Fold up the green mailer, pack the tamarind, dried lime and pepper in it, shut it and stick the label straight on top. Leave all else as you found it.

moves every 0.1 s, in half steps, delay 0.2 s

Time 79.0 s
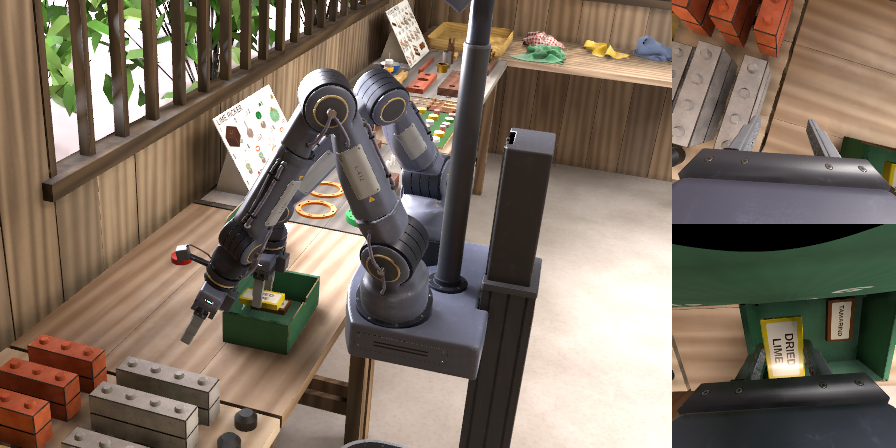C525 R471734654489599503527500596054e530618663 L440725604457590505512500599066e502602601

hold
R501498504
hold
hold
hold
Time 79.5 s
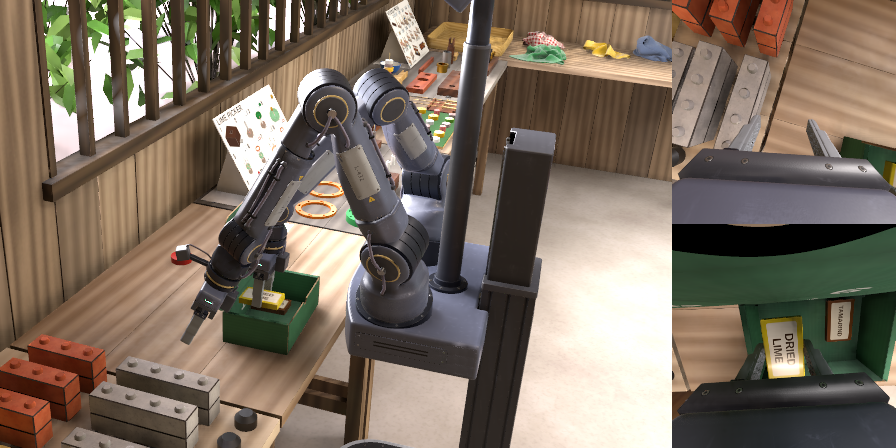C525 R471734654490599503527500596054e529618663 L440725604457590505512500599066e502602601

R494532501
R488566502
R485582505
R487574505498500500500
R493556504
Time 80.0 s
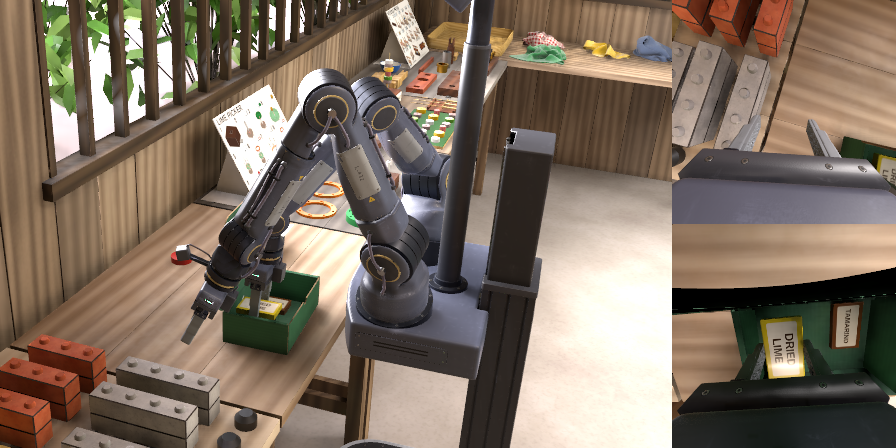C525 R468747655490599504527499596054e522625661 L440725604457590505512500599066e502603601

R494538501
R498520500
R500510502
R502502502
hold
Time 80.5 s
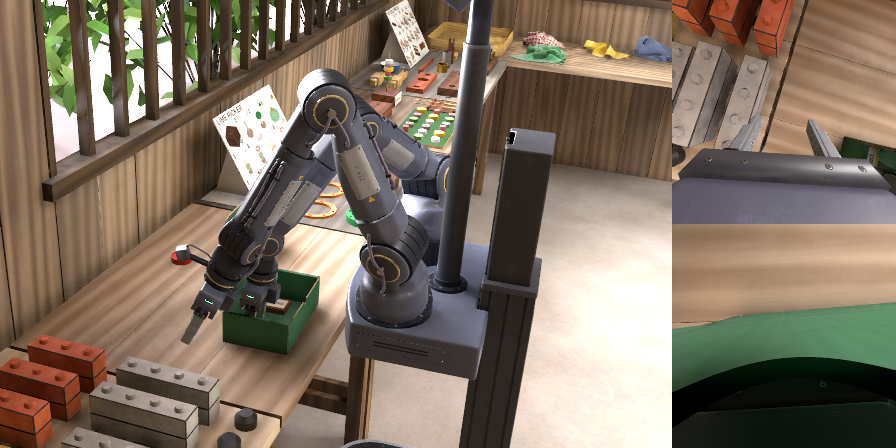C525 R467754655490599503527500596054e516631660 L440725604457590505512500599066e502602601

hold
hold
R502498502500500500511
hold
hold
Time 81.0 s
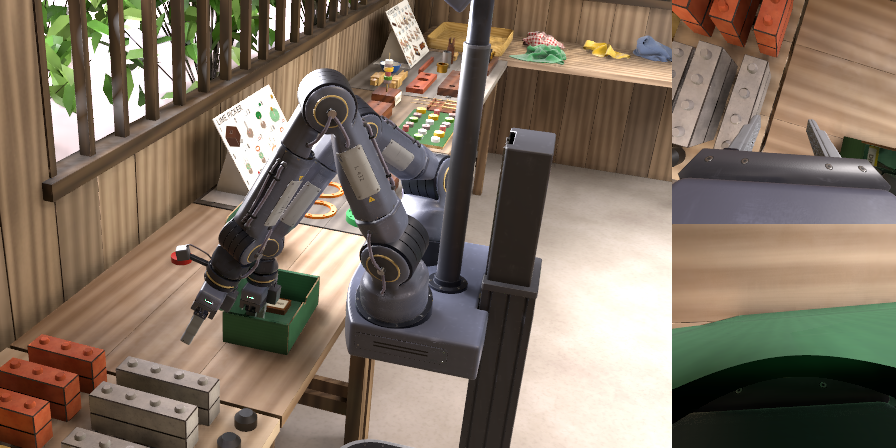C525 R467754655490599503527500596054e516631660 L440725604457590505512500599066e502602601

hold
hold
hold
R502494502
R502470502
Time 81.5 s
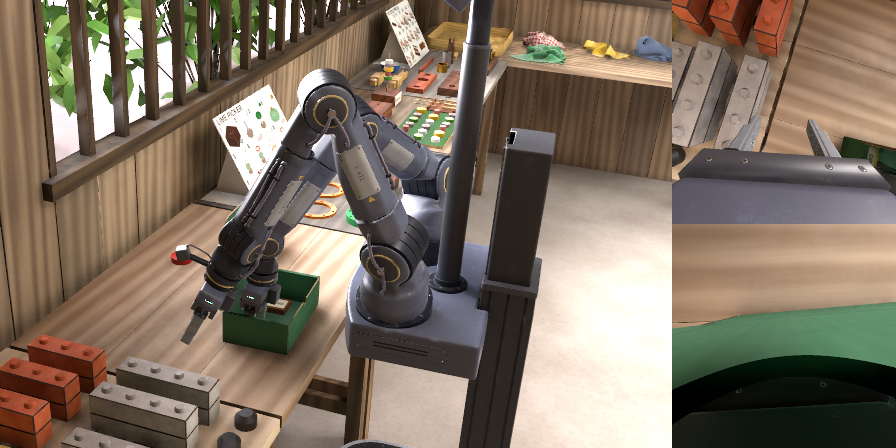C525 R467754655490599503527500596065e516631660 L440725604457590505512500599066e502602601

R502440502
R502412500
R502402500e550448514
R500406500
R506426509
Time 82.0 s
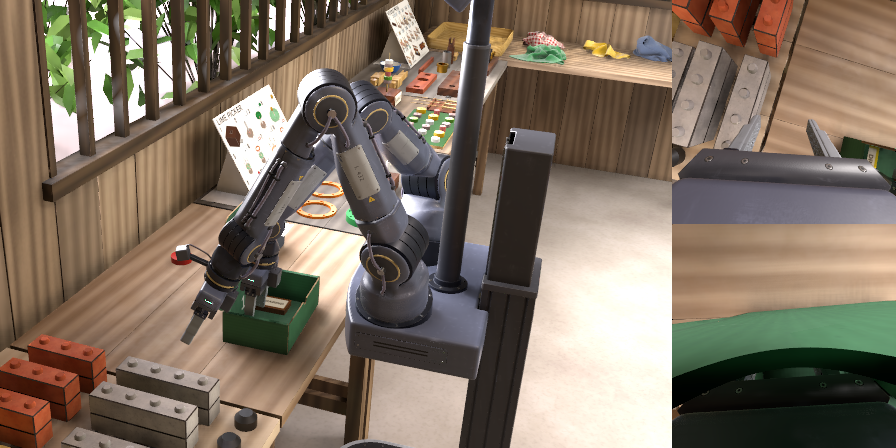C525 R467736655490599503527500596065e524621663 L440725604457590505512500599066e502602601

R517458543500504500500
R533482581500506500500
R539496602500508500500
R542496604500508498500
R542496604500508498500
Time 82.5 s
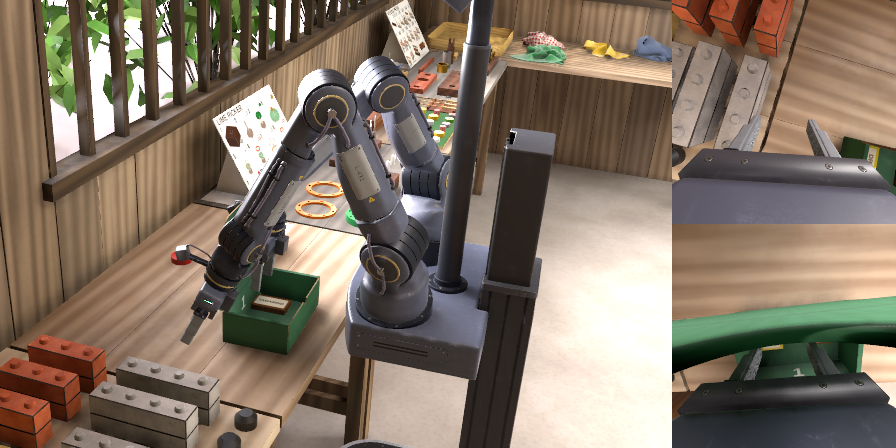C525 R472728669490599503531500595065e530611673 L440725604457590505512500599066e502603601

R541496602500508500500
R542496606500508500500
R542496604500508500500
R542496604502508500500
R541496602502508500500e507484556
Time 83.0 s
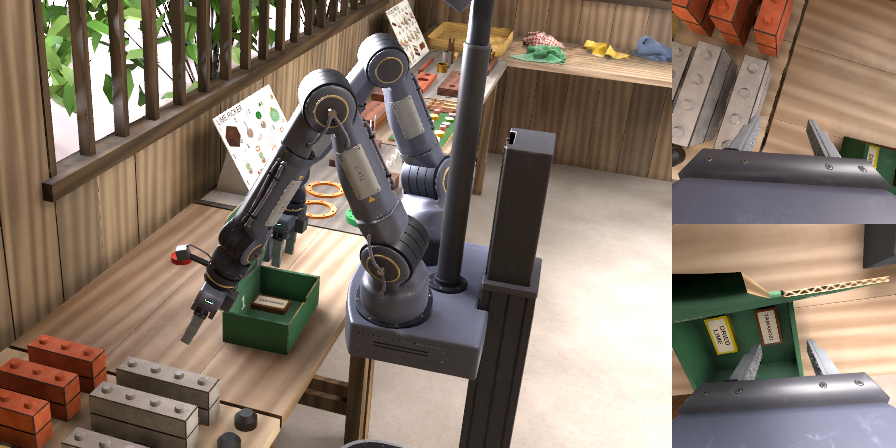C525 R483727696491600503538501593065e531603690 L440725604457590505512500599066e502603601

R542494604500508498500e508486560
R540494604500508498500e509488565
R527496605500508500500
R508498598502508500500
R465498581502510500500
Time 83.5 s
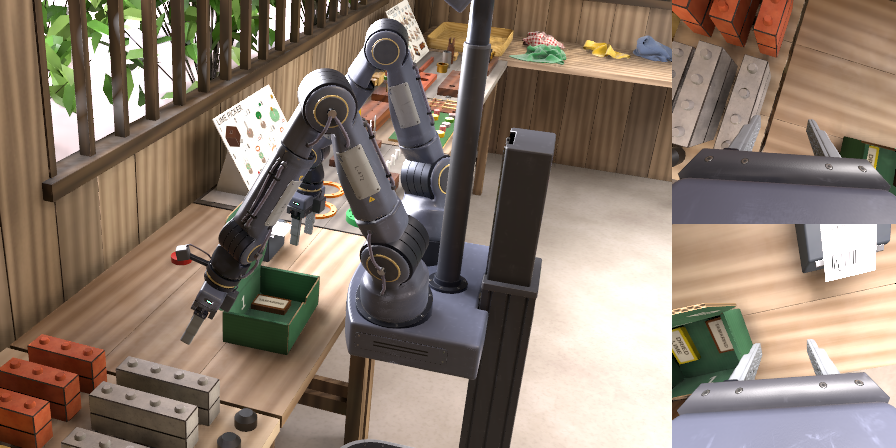C525 R492726722492600503544501590065e534600708 L440725604457590505512500599066e502603601

R427498562500510498500
R403498544500508500500
R397498533500508500500
R397500523500508500500
R393502518500508500500
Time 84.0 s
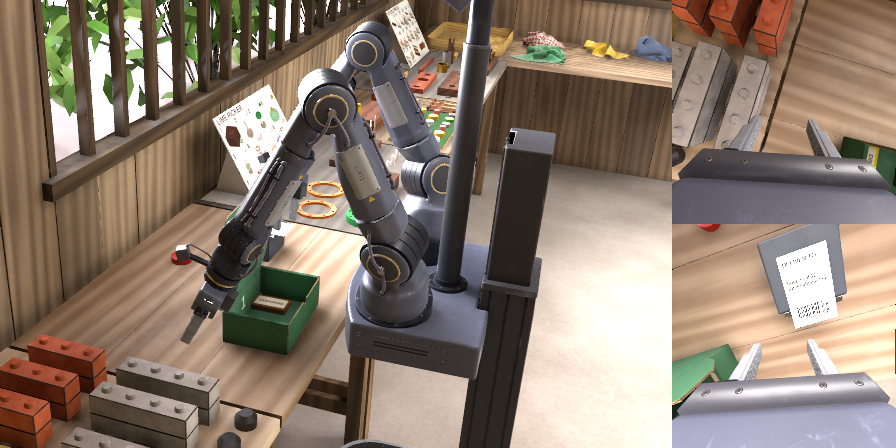C525 R474726738493600504551500586065e522606714 L440725605457590505512500599066e502603600

R394502509500508500500
R392504500500508500500e435556483
R395504495500508502500e437560482
R390506492500508502500
R392506493500508502500
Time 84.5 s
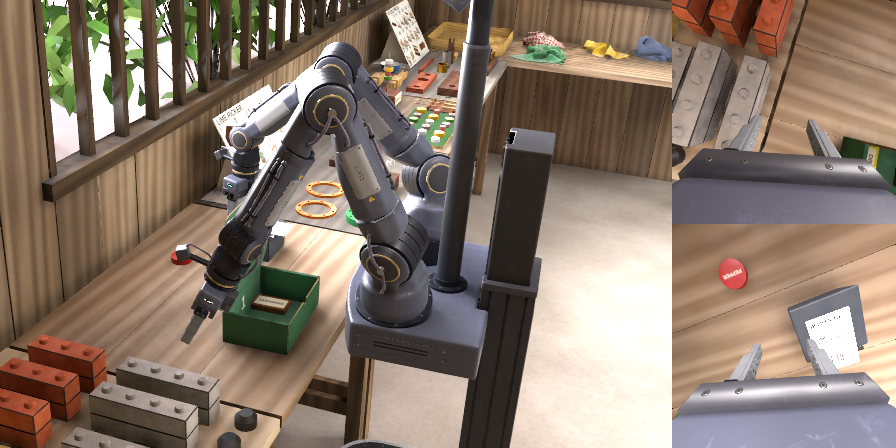C525 R446727740494600504557500582065e505620711 L440725604457590505512500599066e502602600

R394506491500506500500
R396510493500506500500
R400522492500508502500
R432554496498508502500
R467578499498508502500
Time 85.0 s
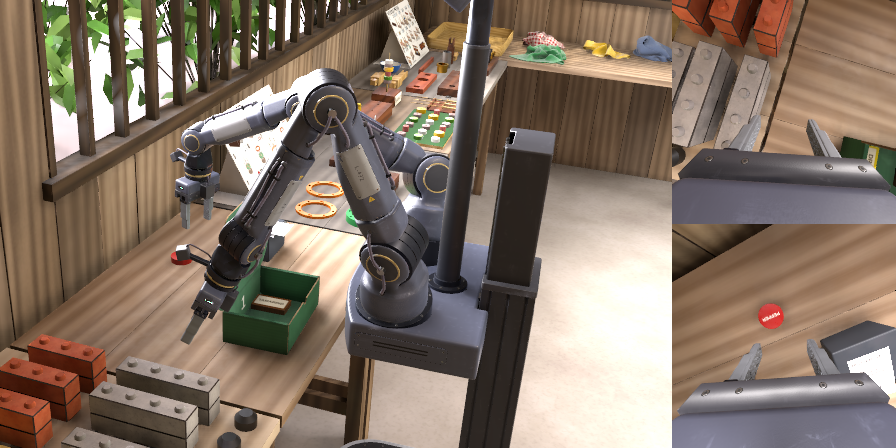C525 R418730738495600505563499578065e490641711 L440725604457590505512500599066e502602600

R490558502
R498520498500502502500
hold
hold
hold
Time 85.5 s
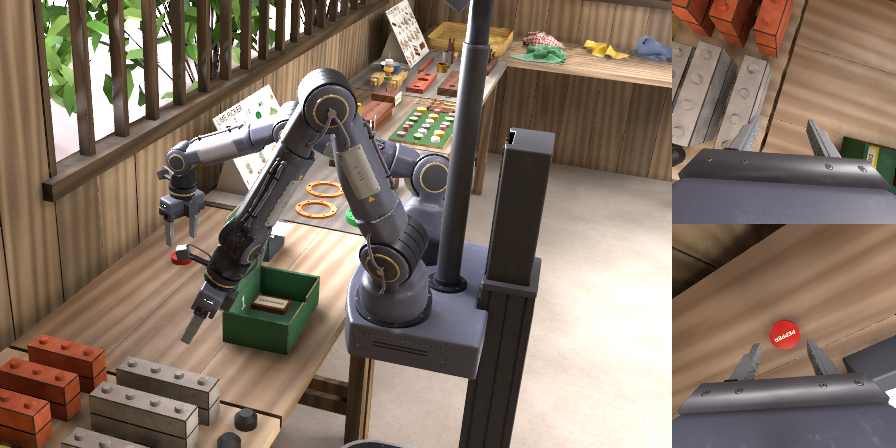C525 R414742737495600505566500575065e485652713 L440725604457590505512500599066e502602600

R502498502
R502514502500500500518
R502542502
R502560502
R502556502
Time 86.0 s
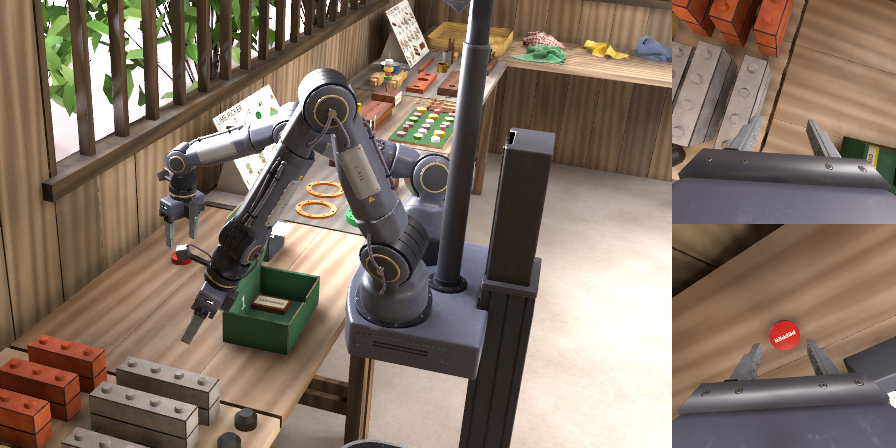C525 R414746737495600505566500575071e485655713 L440725604457590505512500599066e502602600

R502538500
R502522500
R502510502
hold
hold
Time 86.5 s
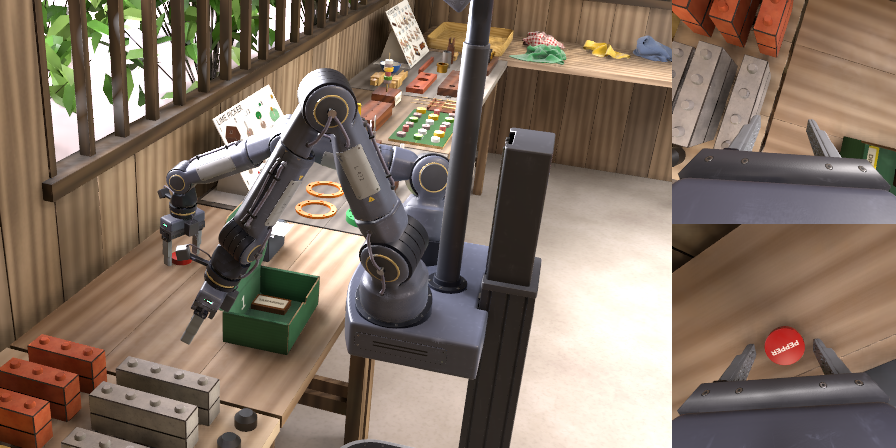C525 R413755737495600505566500575083e483661714 L440725604457590505512500599066e502602600

hold
hold
hold
R502498500
hold
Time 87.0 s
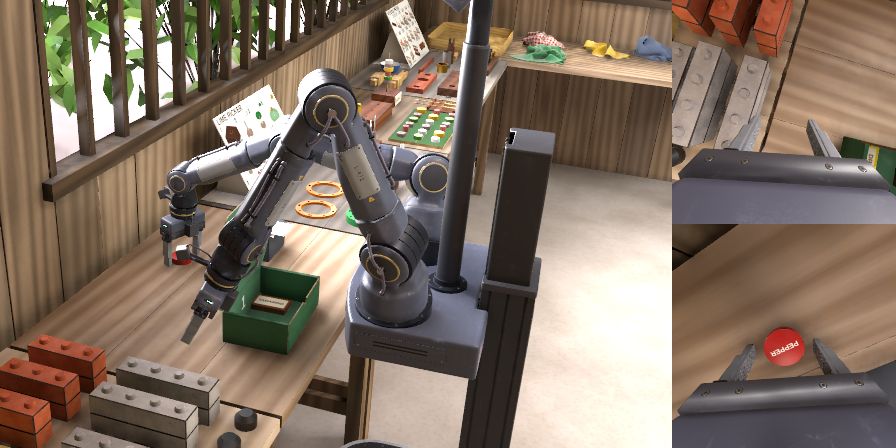C525 R414755737495600505566500575083e483661714 L440725604457590505512500599066e502602600

hold
R504500499500500500496
hold
R502498500
hold
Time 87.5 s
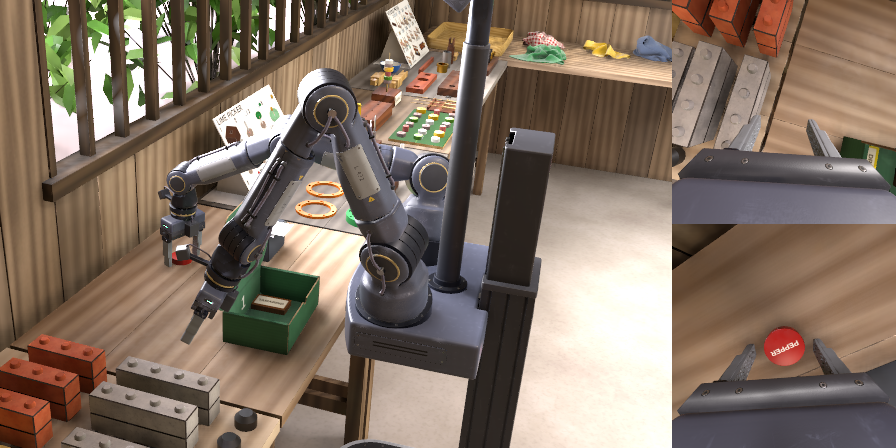C525 R414756737495600505566500575083e483661714 L440725604457590505512500599066e502602600

R502498500500500502496
hold
R502498500500500500496
hold
R502498502500500500496
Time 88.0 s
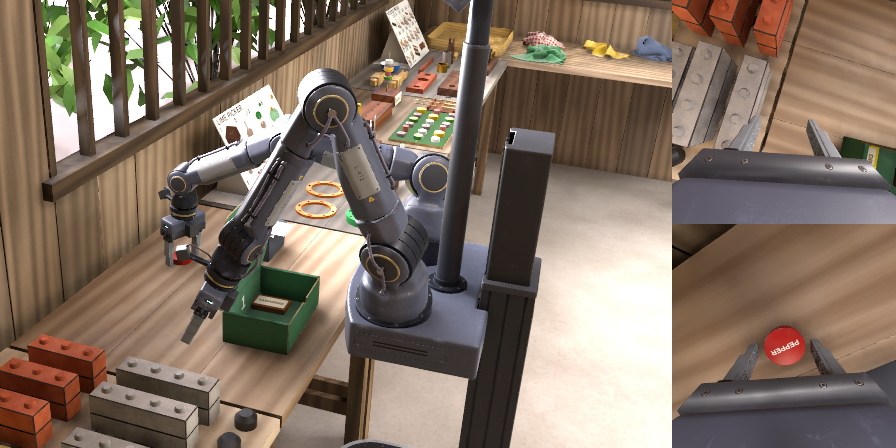C525 R414755737495600505566500575071e483660714 L440725604457590505512500599066e502602600

hold
R502498502500500500496
hold
R502500502500500500496
hold
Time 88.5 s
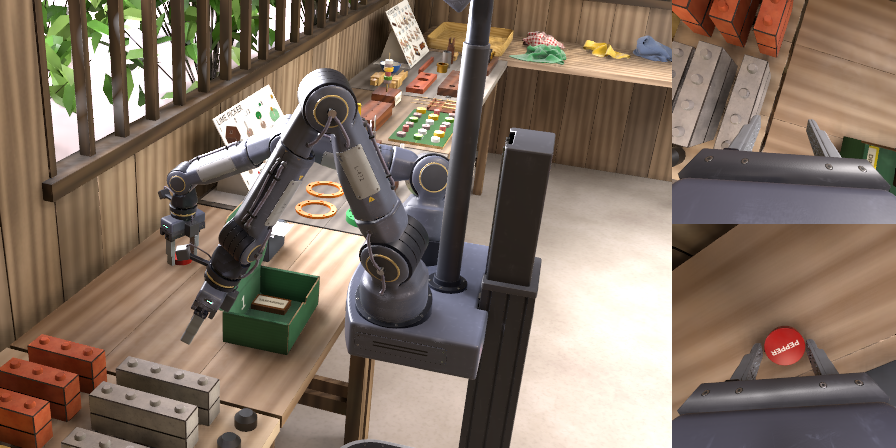C525 R414755737495600505566500575059e483660714 L440725604457590505512500599066e502602600

R502498500500500500496
hold
R502498500500500500496
hold
R502498502500500500496
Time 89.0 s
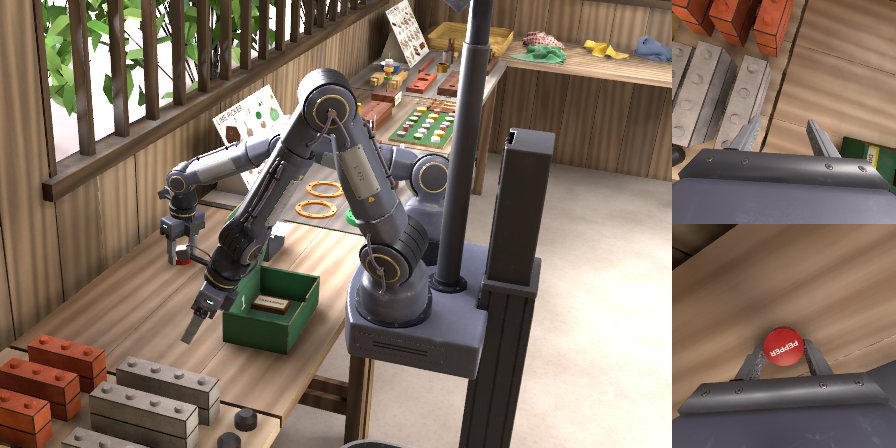C525 R414755737495600505566500575054e483661714 L440725604457590505512500599066e502602600

hold
R502490502
R502478500
R504450499
R504416501e512452489
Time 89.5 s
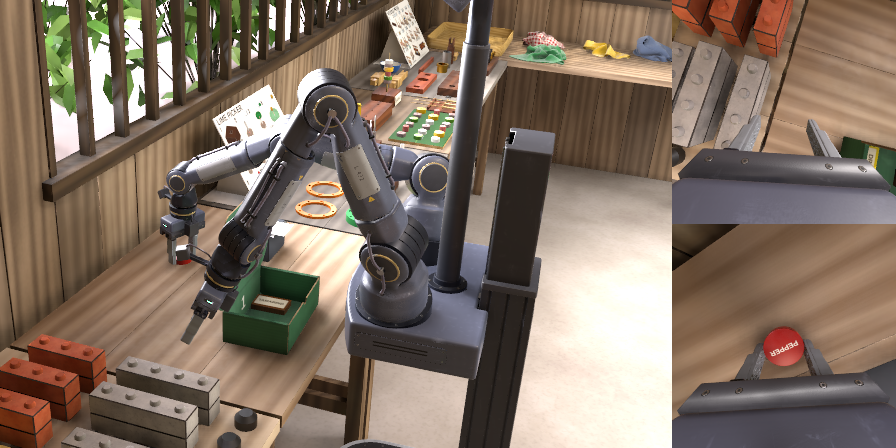C525 R414754737495600505566499575054e484659714 L440725604457590505512500599066e502602600

R519398502500498502500
R549410502500496500500
R581436506500494500500
R600462508500492500500
R608476511500490498500
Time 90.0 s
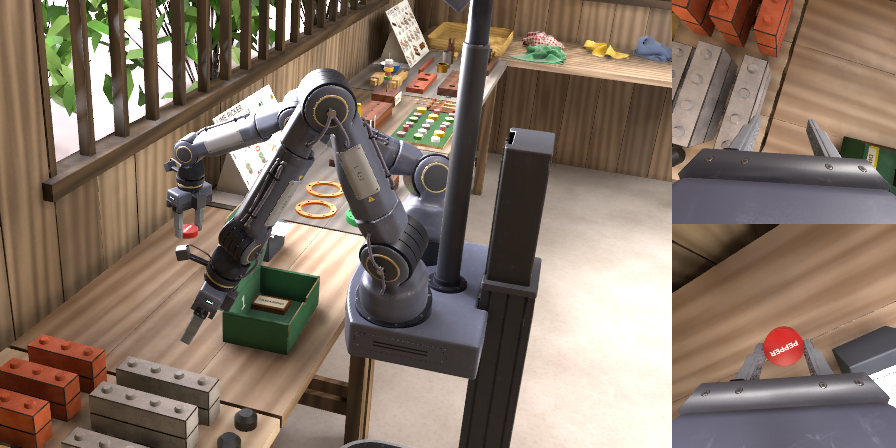C525 R425732738494600505563500577054e491638710 L440725604457590505512500599066e502602600

R612480510500490498500
R612482510500492498500
R616482507500492498500
R613484503500490498500e562442506
R614486497500490500500e564446505
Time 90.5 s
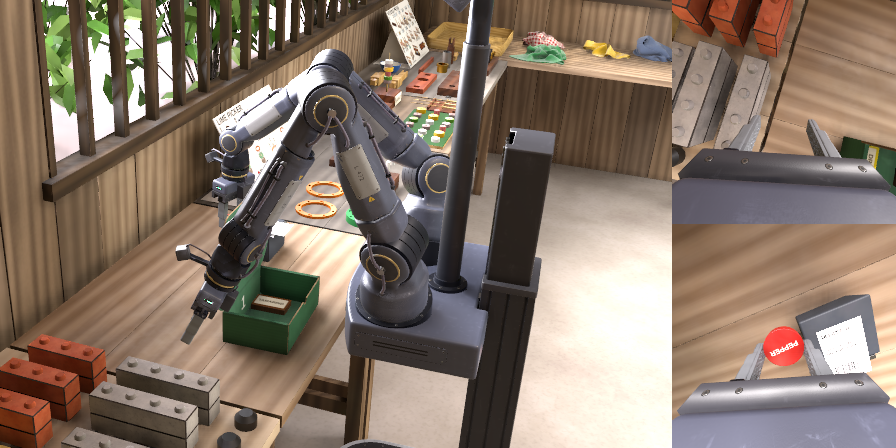C525 R451728740494600504557500582054e507617712 L440725604457590505512500599066e502602600

R610490490500492500500e562452504
R612494479500492498500
R610498471500490498500
R610500467500490498500
R594500452500490500500
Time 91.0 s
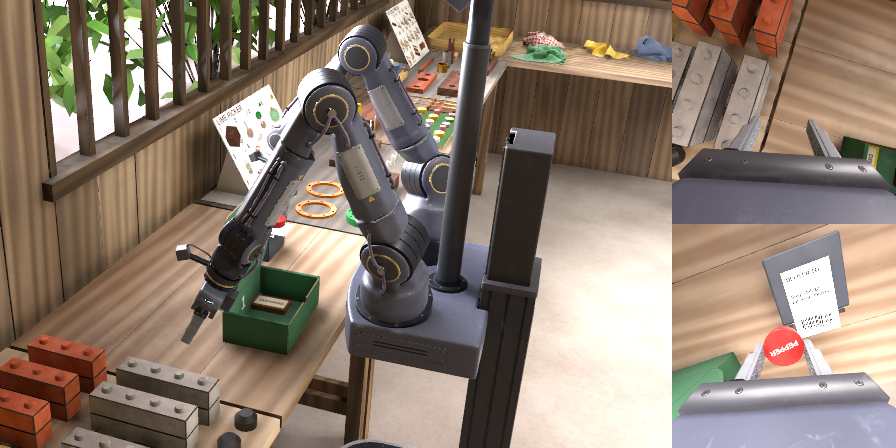C525 R480726736493600503550500587054e525604713 L440725604457590505512500599066e502602600

R571500428500490500500
R538500406500490500500
R507500396500490498500
R490502390500490498500
R483500387500490500500
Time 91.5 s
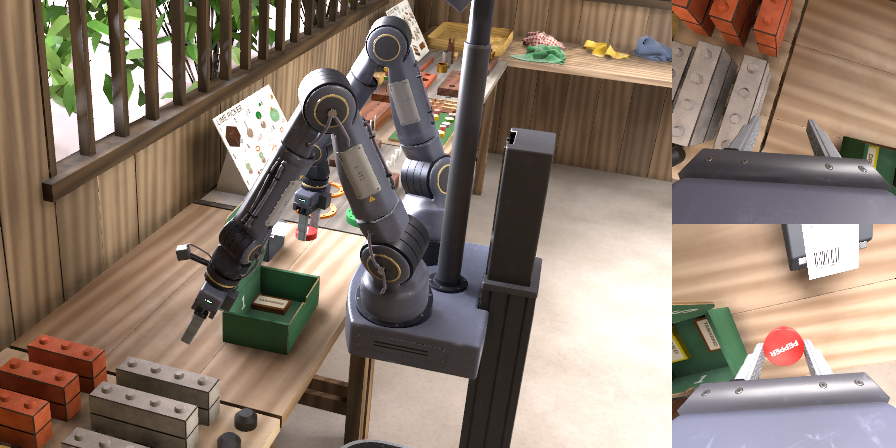C525 R495726717493600503542500591054e535599704 L440725604457590505512500599066e502602600

R485500387500492500500
R483500387498492500500
R483502387498490500500
R484500391498490500500e511520432
R486500393498490500500
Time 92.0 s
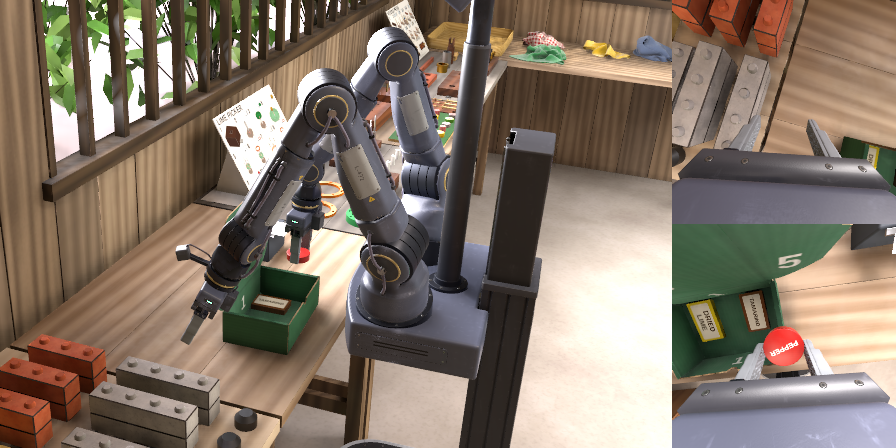C525 R490727687494600503534499594054e536602685 L440725604457590505512500599066e502602600

R484500391498490500500
R487514417
R493536456
R500542490
R503522504
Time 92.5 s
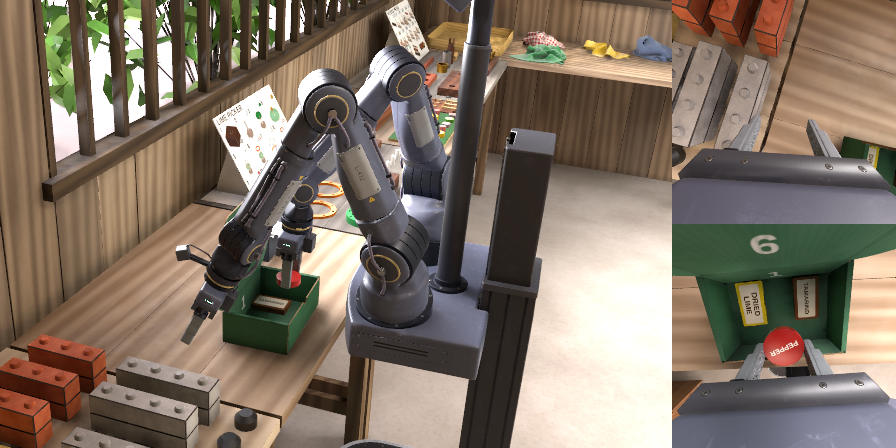C525 R486731664494600502528500596054e536609671 L440725604457590505512500599066e502603601

L502498502
R502498502500498500500
hold
hold
R502534502
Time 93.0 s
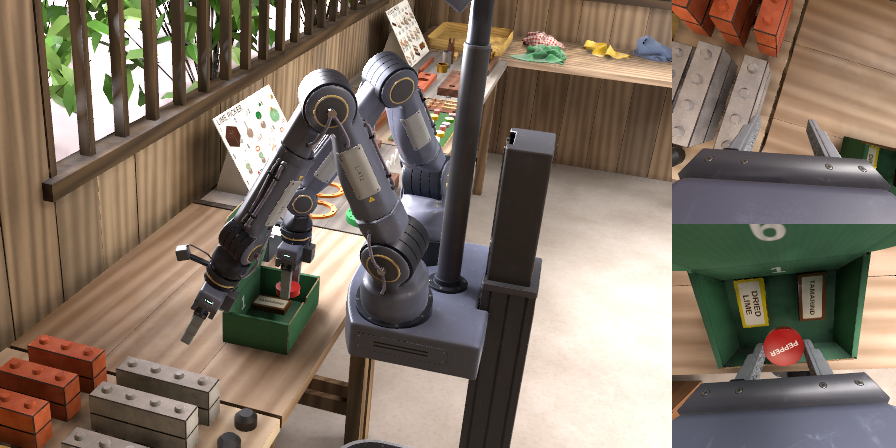C525 R486734664494600502527500596054e534610670 L440725604457590505512500599066e502603601

R502568502
R500582502
R500572502
R502556502
R502536502
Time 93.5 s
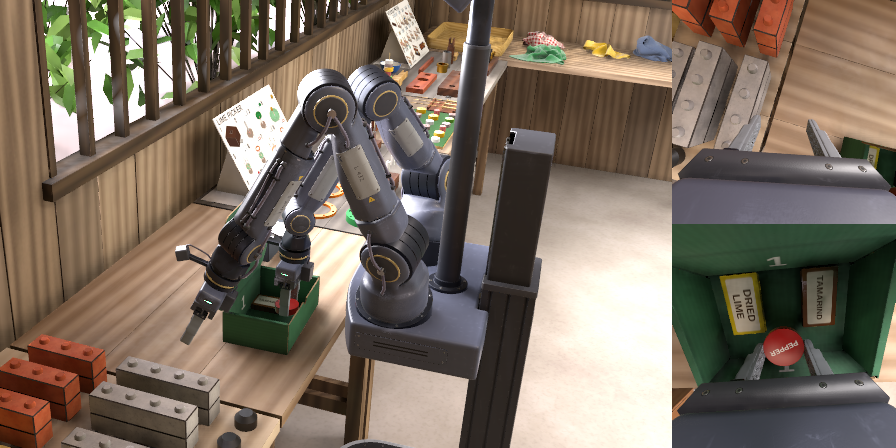C525 R486749664494600502527500596054e523619667 L440725604457590505512500599066e502603601

R502520502
R502508502
hold
R502500500
hold
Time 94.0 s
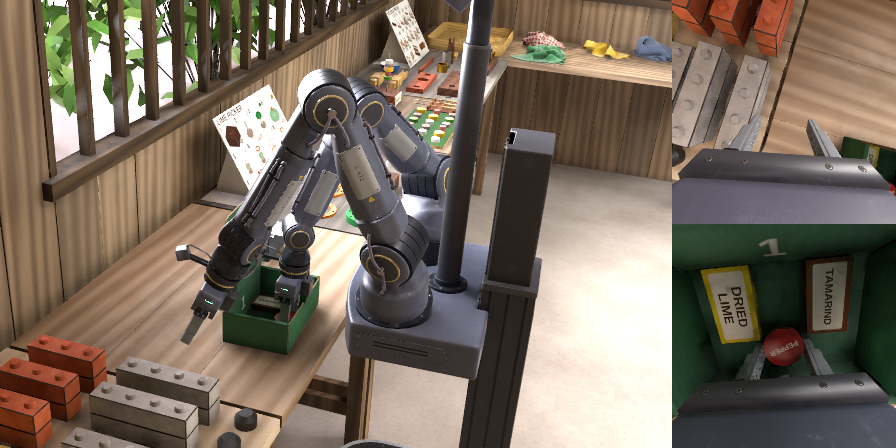C525 R486754664494600502527500596054e519623666 L440725604457590505512500599066e502603601

hold
R500498502500502502510
R500498502500502502509
R502500502500500500500
hold
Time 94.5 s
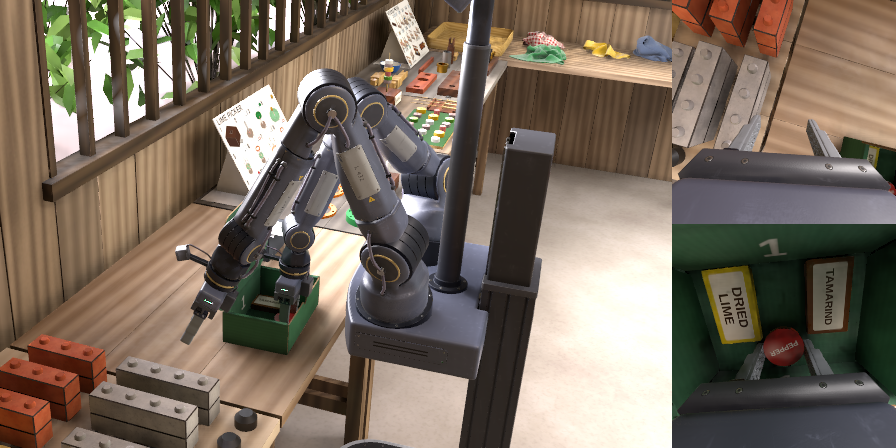C525 R486754664493600502528500596054e519623665 L440725604457590505512500599066e502603601

hold
R502498502
R502494502
R502470502
R502440502
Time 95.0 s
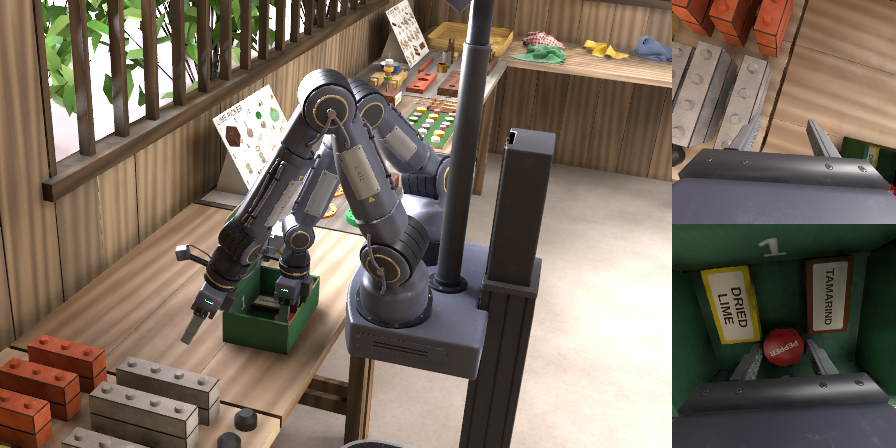C525 R486754664493600502528500596063e519623666 L440725604457590505512500599066e502603601

R502412500
R502400502
R502406502
R502426502
R500460500
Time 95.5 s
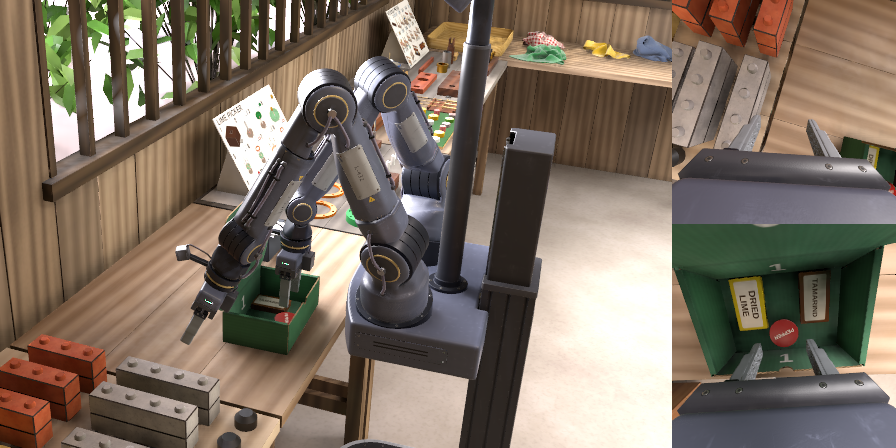C525 R486734664493600502528500596063e534610671 L440725604457590505512500599066e502603601

hold
R502498502
hold
B499500500
B494503501
